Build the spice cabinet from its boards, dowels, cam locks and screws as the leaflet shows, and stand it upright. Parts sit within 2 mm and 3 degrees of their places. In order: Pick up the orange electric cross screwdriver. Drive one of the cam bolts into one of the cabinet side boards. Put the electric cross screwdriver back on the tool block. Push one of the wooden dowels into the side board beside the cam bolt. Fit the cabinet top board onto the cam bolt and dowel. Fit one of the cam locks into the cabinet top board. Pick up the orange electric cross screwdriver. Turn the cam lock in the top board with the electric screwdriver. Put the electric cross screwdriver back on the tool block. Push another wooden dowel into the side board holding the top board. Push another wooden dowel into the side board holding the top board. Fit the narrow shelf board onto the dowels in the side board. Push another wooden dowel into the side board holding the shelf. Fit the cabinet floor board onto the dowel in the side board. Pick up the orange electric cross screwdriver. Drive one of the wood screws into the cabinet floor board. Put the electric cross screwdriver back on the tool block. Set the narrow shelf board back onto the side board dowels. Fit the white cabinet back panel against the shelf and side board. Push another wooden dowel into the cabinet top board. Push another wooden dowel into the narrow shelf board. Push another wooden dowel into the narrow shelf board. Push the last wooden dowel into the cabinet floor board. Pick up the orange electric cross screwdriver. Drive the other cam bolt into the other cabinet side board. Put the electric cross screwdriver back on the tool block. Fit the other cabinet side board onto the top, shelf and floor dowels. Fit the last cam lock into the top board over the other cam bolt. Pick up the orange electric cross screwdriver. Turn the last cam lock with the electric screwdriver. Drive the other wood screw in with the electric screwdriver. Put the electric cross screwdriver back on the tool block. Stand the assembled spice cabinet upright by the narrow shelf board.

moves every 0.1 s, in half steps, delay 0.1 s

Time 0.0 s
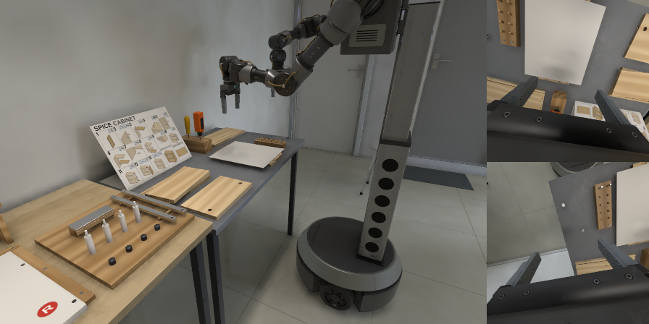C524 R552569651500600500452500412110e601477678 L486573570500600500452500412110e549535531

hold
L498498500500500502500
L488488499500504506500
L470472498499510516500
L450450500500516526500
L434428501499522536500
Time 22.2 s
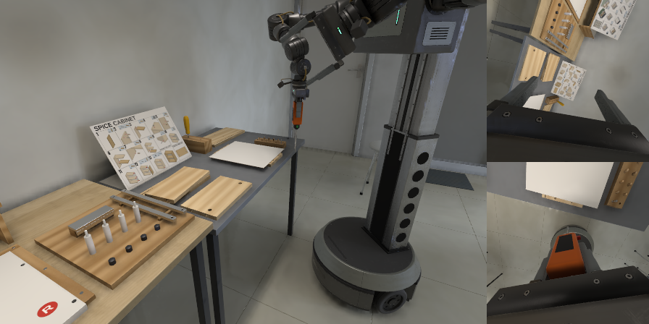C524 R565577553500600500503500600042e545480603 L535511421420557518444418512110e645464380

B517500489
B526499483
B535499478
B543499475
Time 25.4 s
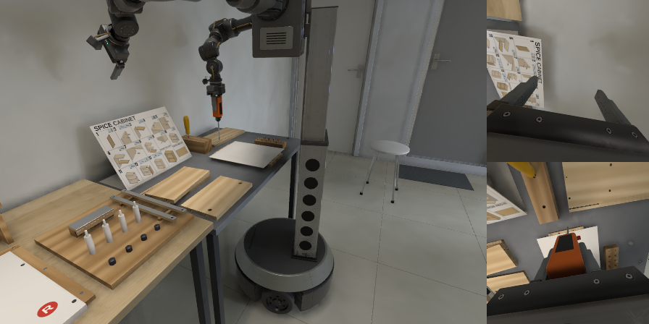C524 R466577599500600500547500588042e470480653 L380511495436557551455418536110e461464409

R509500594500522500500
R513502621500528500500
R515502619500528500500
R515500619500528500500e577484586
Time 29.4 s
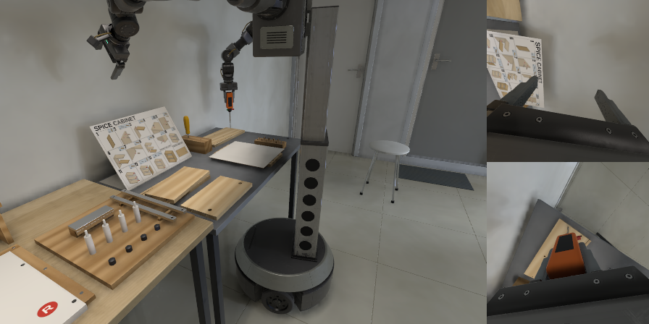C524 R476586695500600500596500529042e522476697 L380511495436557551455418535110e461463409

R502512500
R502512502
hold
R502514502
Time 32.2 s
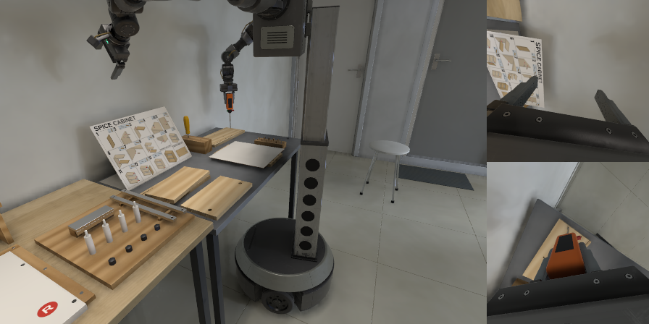C524 R476588695500600501595500530042e521478697 L380511494436557551455418535110e461463409

R502522502
R502524502
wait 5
R502482504
R500446496498502500500
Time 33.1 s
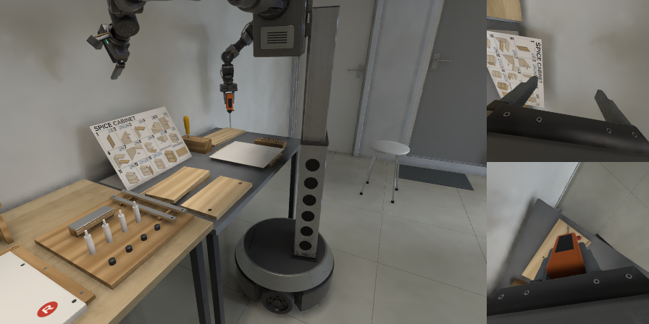C524 R476588695500600501595500531042e521478697 L380511494436557551455418535110e461463409

R485444461498492500500
R472466416498482500500
R462484391500476500500e444496480
R459488387500474500500e432496473
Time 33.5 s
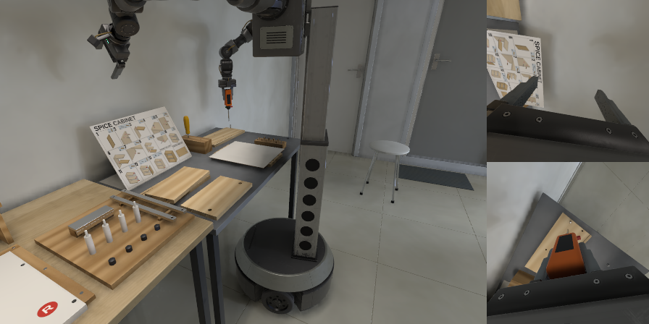C524 R473580687500600500594501535042e521474697 L380510496436557551455418536110e461463409

R458490393500474500500
R460490397498476500500
R462492397498476500500
R464490394500474500500
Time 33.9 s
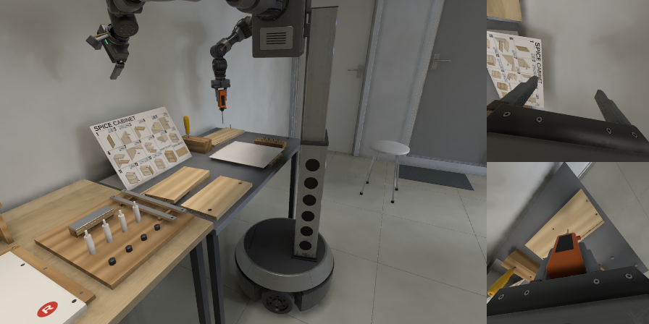C524 R464578665500600500586500551042e507473691 L380511495436557551455418535110e461464409

R462490393500474500500e422498446
R460490393500476500500
R458490393500476500500
R462490397500476500500
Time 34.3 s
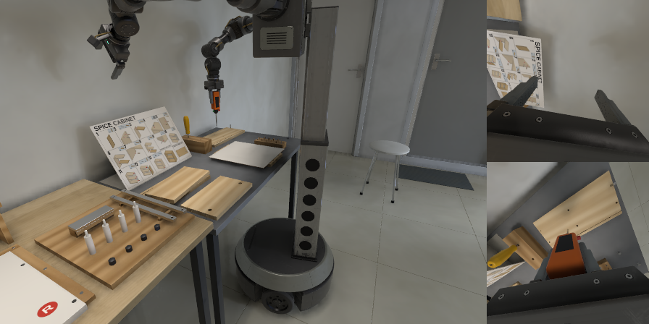C524 R456577643500600500575501566042e491474680 L380511495436557551455418536110e461464409

R462490395500474500500
R462490395500474500500
R462490393500476500500e437498415
R462490395500476500500e443496412
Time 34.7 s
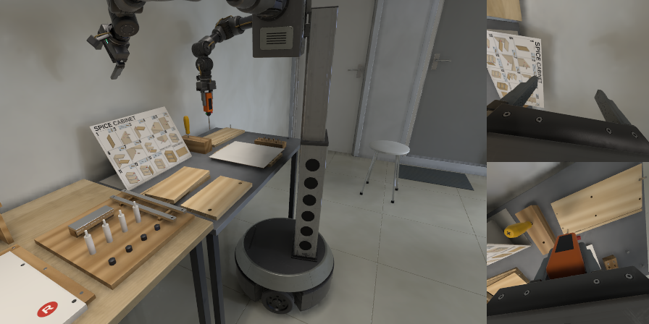C524 R448575621500600500562500579042e477475665 L380511495436557551455418536110e461464409

R460490393498476500500e447498406
R462492403498478502500e455496411
R477510440500486502500e473512438
R492526479e492524473
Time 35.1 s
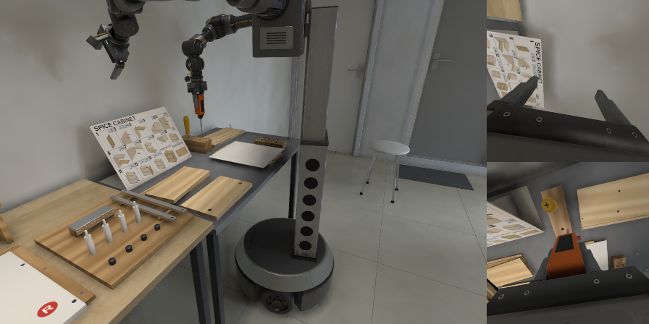C524 R440574599500600499548500588042e466474646 L380511495436557551455418535110e461464409

R502522500e500516494
R504510506
hold
hold
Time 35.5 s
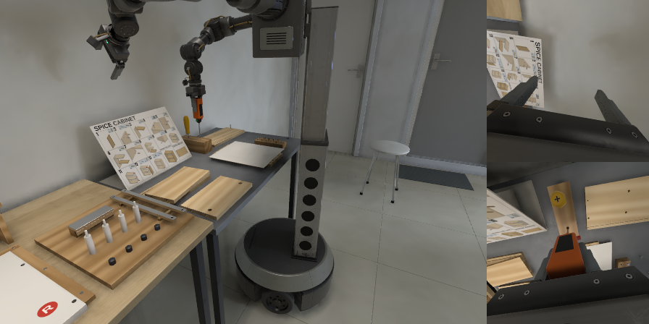C524 R439578597500600500546500589042e465478642 L380511495436557551455418536110e461464409

R500510498500498500500
R498526498
R498540500
R500544500
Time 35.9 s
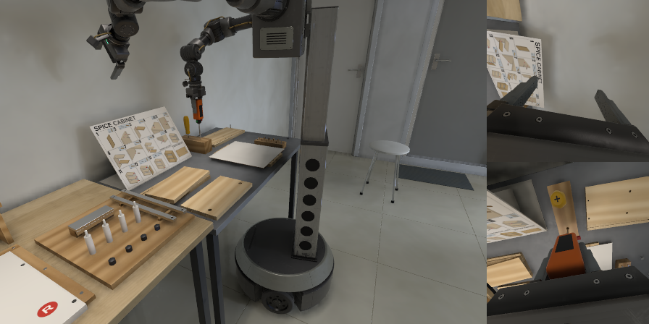C524 R439581596500600500545500589042e465479642 L380511495436557551455418535110e461464409

R500550502
R502556500
R502548498
R502538500
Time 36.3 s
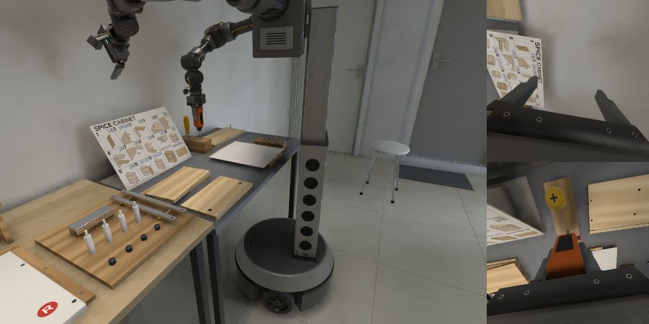C524 R439591597500600499545500589042e466487639 L380511495436557551455418536110e461464409

R500520500
R500504500500500500500
hold
hold
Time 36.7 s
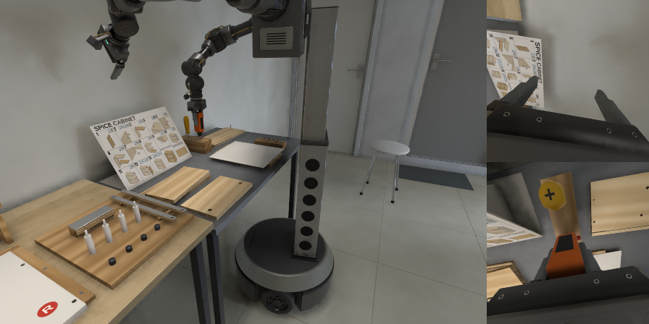C524 R439597596500600500545500589042e466491638 L380511495436557551455418536110e461464409

R500500500500500500528
hold
hold
R502498500
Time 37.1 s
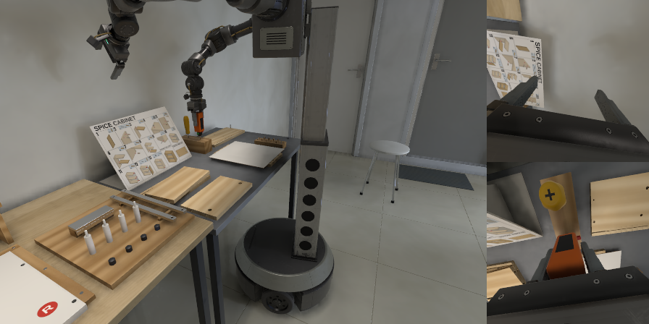C524 R439597596500600500545500589056e466491638 L380511495436557551455418536110e461464409

hold
hold
R500494500
R500468500
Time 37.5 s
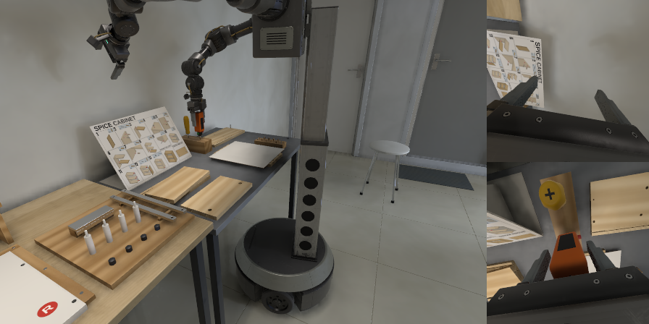C524 R439597596500600500545500589070e466491638 L380511495436557551455418536110e461464409

R500438500
R500422502
R502418502e493440517
R502420500e493438511
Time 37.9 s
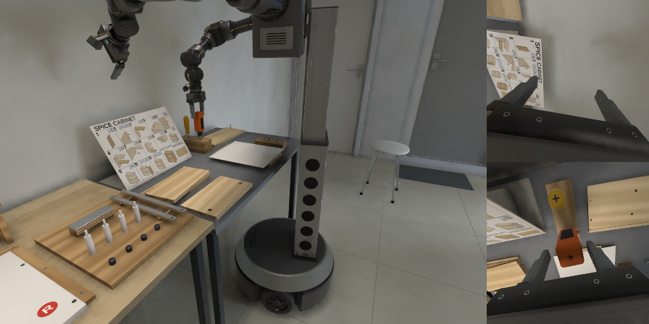C524 R439584596500600500545501589070e465484641 L380511495436557551455418536110e461464409

R500426500
R500454500
R500482500
hold
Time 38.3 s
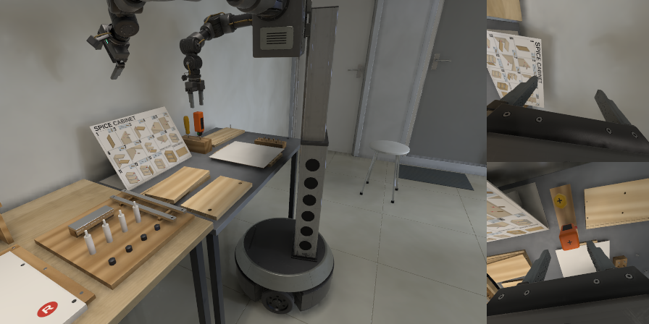C524 R439572596500600500545500589070e465473643 L380511495436557551455418535110e461464409

hold
hold
hold
B499500503
B497500513
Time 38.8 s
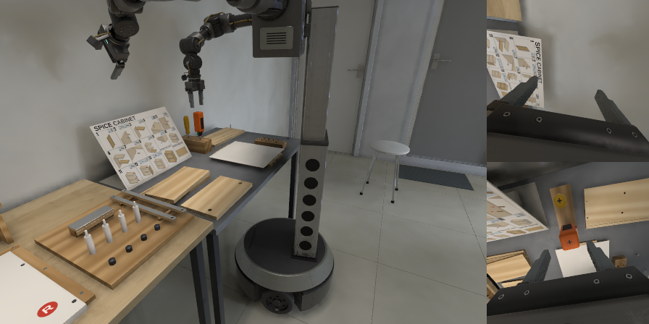C524 R439572596500600500545500589070e465473643 L380511495436557551455418536110e461464409

B495500528
L504498494 B492500543
R502498494 B490499555
B488499564
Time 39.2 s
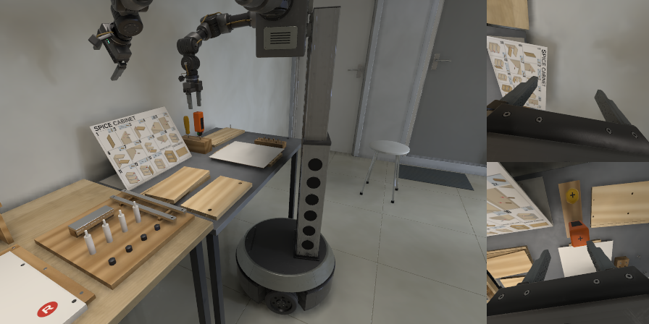C524 R437572588500600499538501592070e459473636 L385511482432558546452418532110e473464402

L504500496 B487499571
R502500500 B486499574
L502498502 B486499574
B486499571
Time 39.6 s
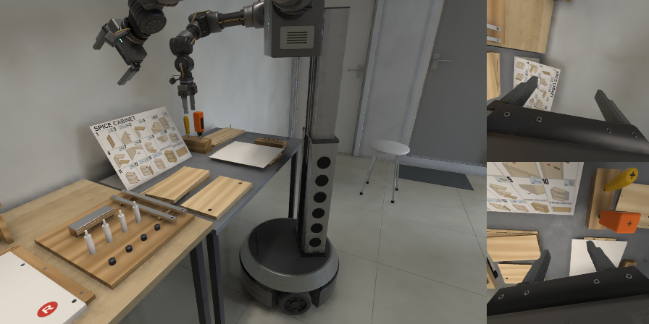C524 R435572561500600500519500598070e447473614 L407511447424557532447418522110e509464388

B487499566
B489499555
R498500502 B491500545
L496500504 B494500531
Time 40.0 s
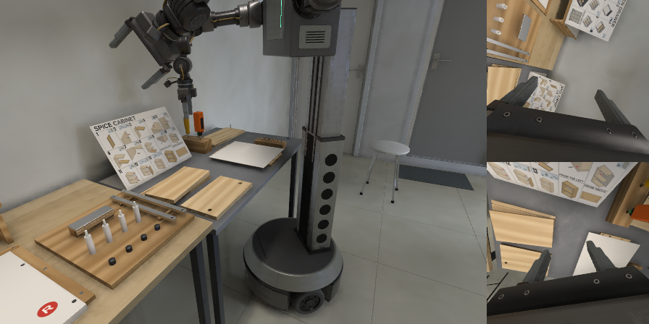C524 R439572540500600500501500600070e441473591 L430511422420557518444418512110e545464381

R496502506 L494500506 B497500516
R496502506 L492500507
hold
hold
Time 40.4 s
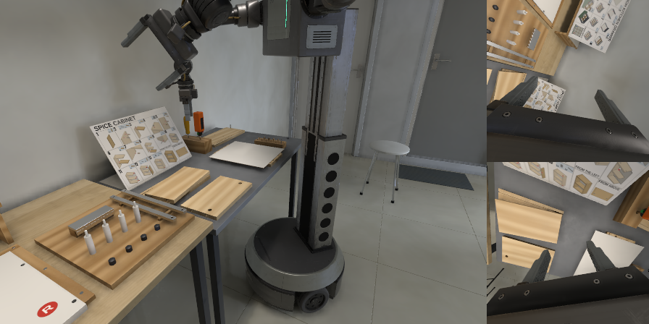C524 R441572531500600500494500600070e440473584 L442511413419557512444418508110e555464380

L500500500
hold
hold
hold
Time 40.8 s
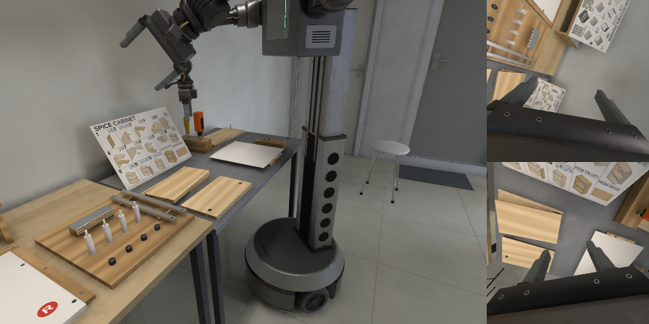C524 R441572531500600500494500600070e440473585 L441511414419557512443418508110e555464380

hold
R530516532504522498460
R563532563506542498460
R580540580508552497460
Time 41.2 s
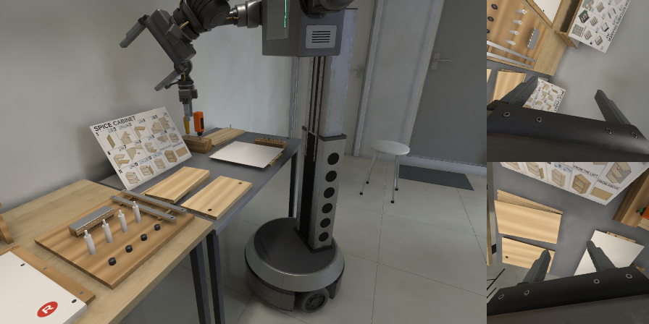C524 R443573533501600501499499600070e440474586 L441511413419557512443418508110e555464380

R580538580508554497460
R580540580510554497467
R576540578510554499500e509542535
R576540576512552499500
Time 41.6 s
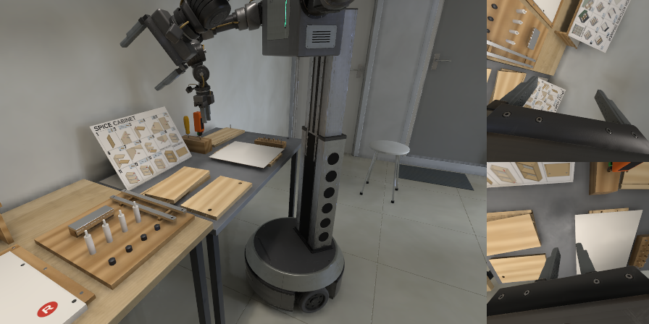C524 R458580548503600505532495594031e440484597 L441511414419557512443418508110e555464380

R578540576512552499500
R580540578512554501500
R580540580512554503500
R578540578510552503500
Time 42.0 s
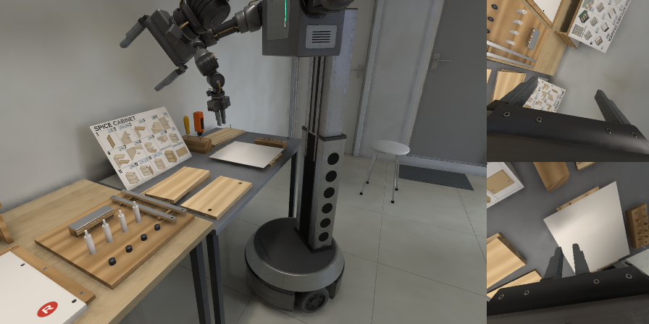C524 R476590566506599512569487572020e443494604 L441511413419557512443418508110e555464380

R580540580512552503500e525552532
R578538578512552503500e528550530
R578538576512552505500
R578540578514554505500
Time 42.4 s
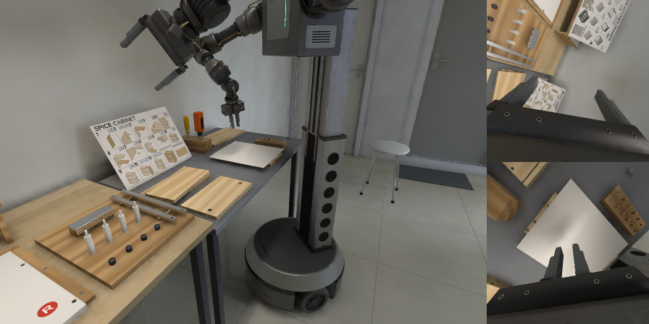C524 R492598582509598517590485540020e448505611 L441511414419557512443418508110e555464380

R578538576515552507500
R578540578515552507500
R580540580515552509500
R576538578515550509500e550544550
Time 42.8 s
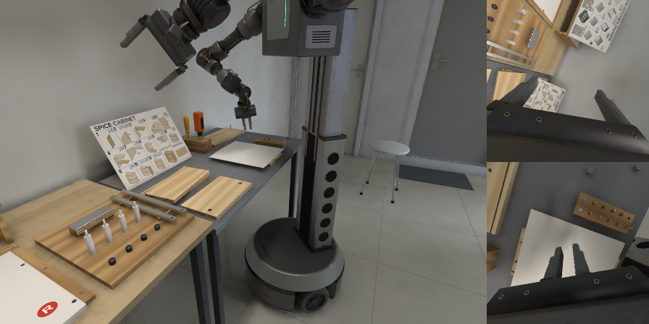C524 R509606598512597523599487502020e457517620 L441511414419557512443418508110e555464380

R578538578515550509500
R578538578515552511500e572540575
R574538573515546511500e574536577
R548536547509528507500e552520550
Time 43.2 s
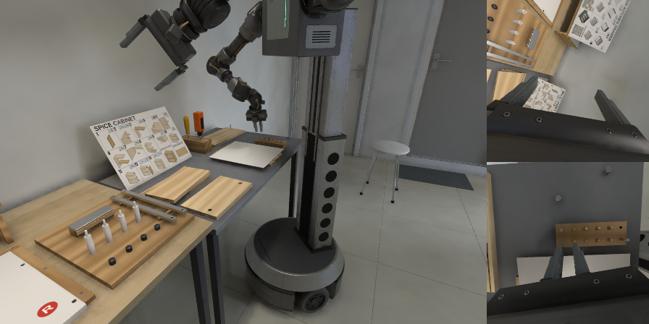C524 R525614614515595528593496464020e469526632 L441511413419557512443418508110e555464380

R517532519502510502500e524508522
R500518500500502500500
hold
hold
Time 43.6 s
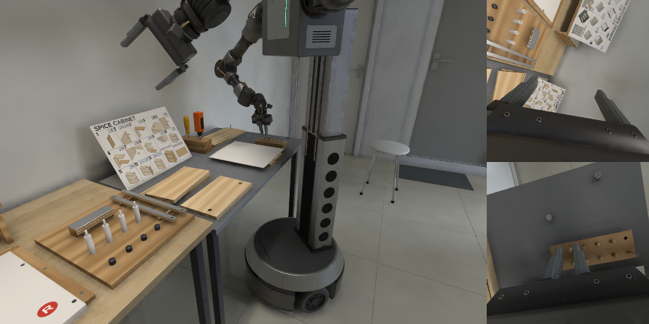C524 R531621620516594530588500453020e476529639 L442511414419557512443418508110e555464380

R500500500
R500502502
R500512502
R502524500
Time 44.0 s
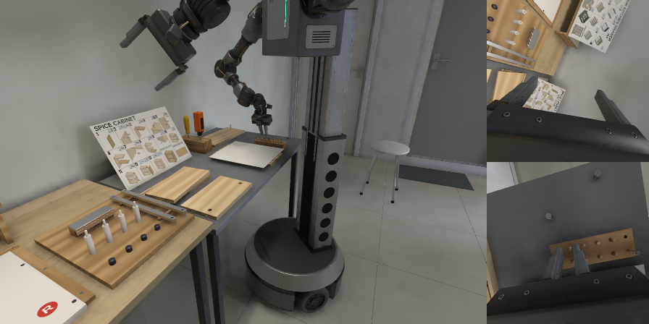C524 R531621620516594530588500453020e476529638 L441511414419557512443418508110e555464380

R502530498
R502528498
R500518500
hold
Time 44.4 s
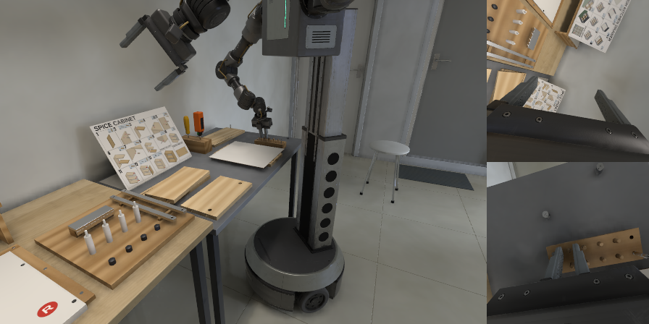C524 R531626620516594530588500453020e478531638 L441511414419557512443418508110e555464380

hold
R500500500498500498480
hold
R500500500500500500500
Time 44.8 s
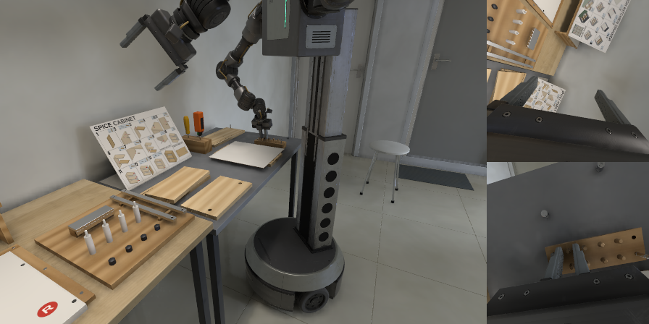C524 R531627620516594530588500453020e478531639 L441511414419557512443418508110e555464380

hold
R502496500
R502472500
R506450504500502500500
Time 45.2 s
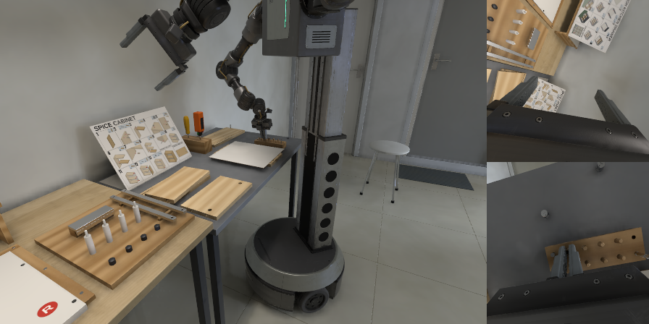C524 R531627620516594530588500453006e478531639 L441511414419557512443418508110e555464380

R538456521500510500500
R567474543498520502500e550486576
R542488571498526502500e551450614
R487494589498528502500
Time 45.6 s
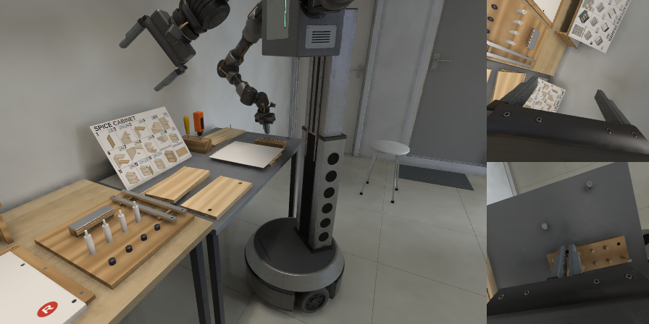C524 R538619624518594528585500447006e482528646 L441511413419557512443418508110e555464380

R449498598496528502500
R437500597496528500500
R435500593498528500500
R437498593500528502500
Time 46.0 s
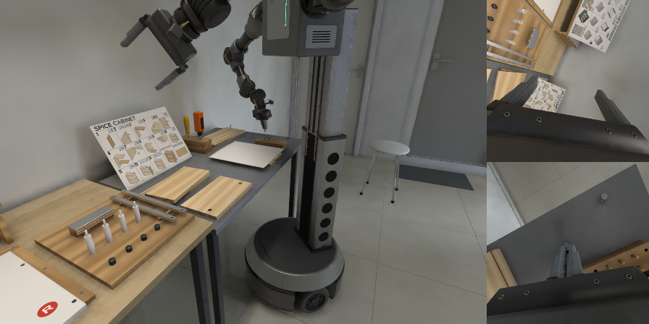C524 R532618643523595523572500431006e488510669 L441511414419557512443418508110e555464380

R435498591500528502500
R428502586498526500500e504448526
R420504580500526500500
R416504577500528498500
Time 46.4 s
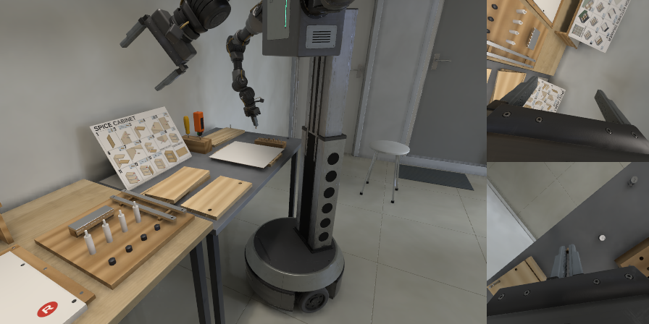C524 R518618662526595518557499418006e491496678 L442511414419557512443418508110e555464380

R415504573502528498500
R415504573502526498500
R417504570502526498500
R423506568502524498500
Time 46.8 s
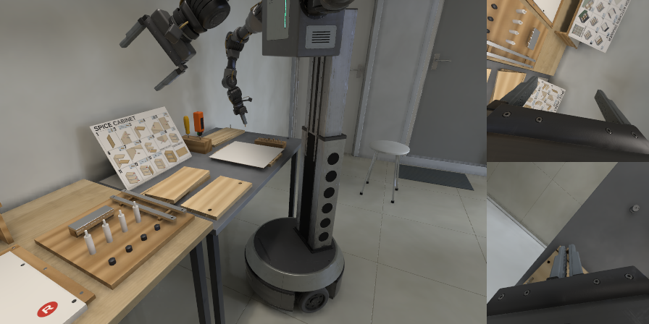C524 R501619677531594512540499408006e489493678 L441511414419557512443418508110e555464380

R449516544502516500500
R481524515
R498518502
R502506500
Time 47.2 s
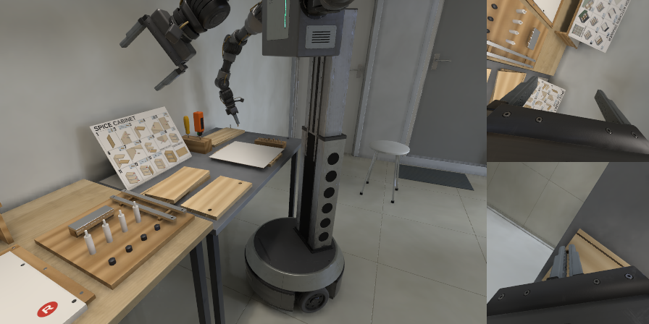C524 R490623687533594509529499404006e486497674 L441511414419557512443418508110e555464380

hold
hold
R500508498
R500514498
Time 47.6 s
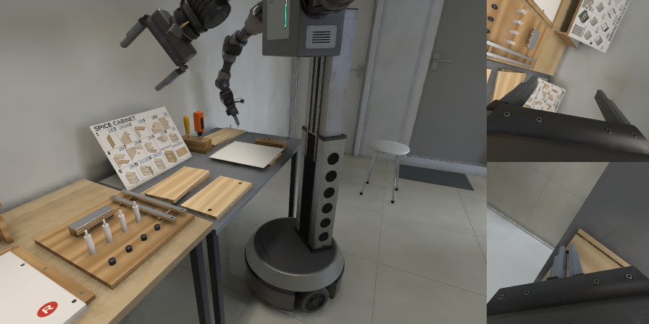C524 R490623687532594510529500404006e486498674 L441511414419557512443418508110e555464380

R500516498
R500512498
R502508498502502500500
hold
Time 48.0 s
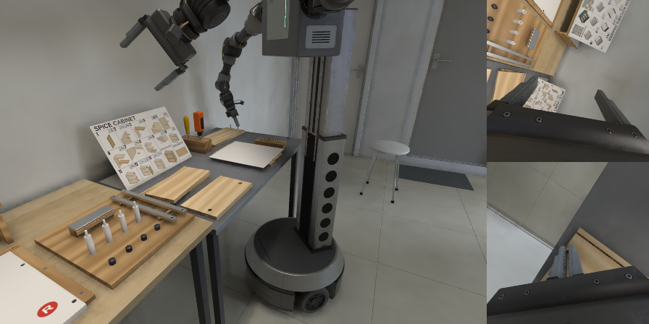C524 R490626686532594510529500404006e486501673 L441511414419557512443418508110e555464380

R500500500500500500500
hold
hold
R500506500
R500514500
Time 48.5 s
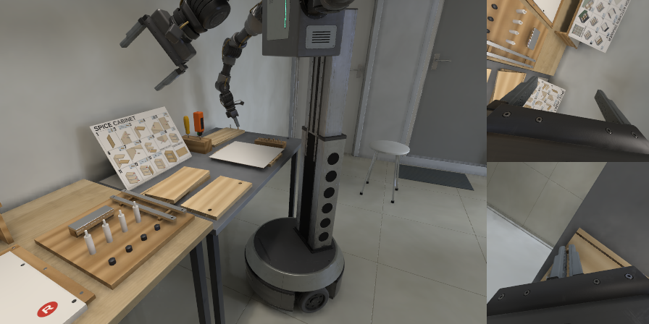C524 R490627686533594510529500404006e486501672 L441511414419557512443418508110e555464380

R500518500
R500518500
R500522500
R500526500e492522481
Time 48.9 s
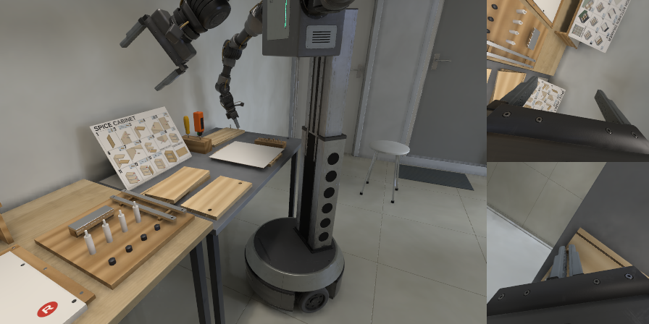C524 R490629686533594510529500404006e486504671 L441511413419557512443418508110e555464380

Re493518485
hold
hold
hold
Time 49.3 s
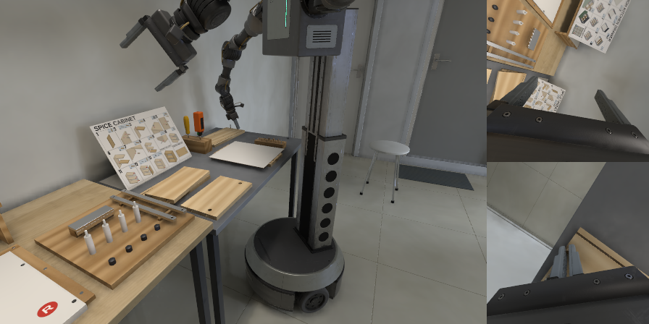C524 R490630686533594510529500404006e484506669 L442511413419557512443418508110e555464380

R498508500498500500510
R498502500
hold
R502494500
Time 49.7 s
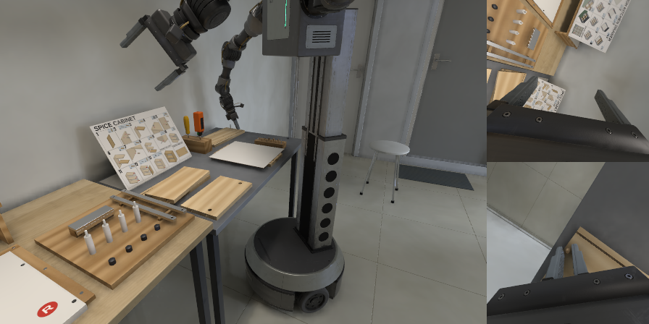C524 R490631686533594509529500404016e484506669 L441511414419557512443418508110e555464380

R502472498
R498450494
R476436474
R454432449
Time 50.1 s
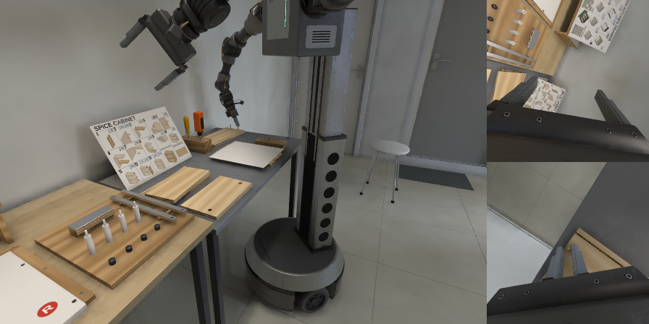C524 R490624685533594510529500404016e485500672 L441511414419557512443418508110e555464380

R441430434500500500500
R443430434
R443430432
R443428432
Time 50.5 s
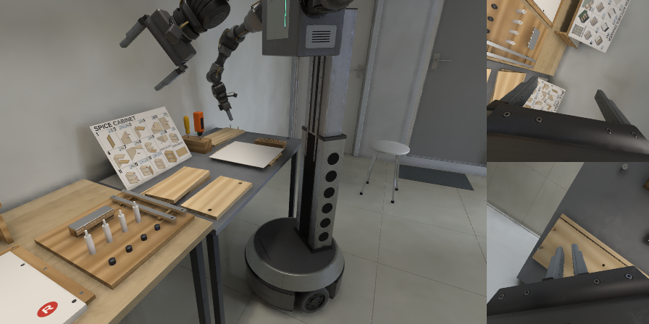C524 R478609673532594510529500404016e483490675 L441511414419557512443418508110e555464380

R443428432
R441430432500498500500
R439430430492490503500e473470488
R438432428485480507500
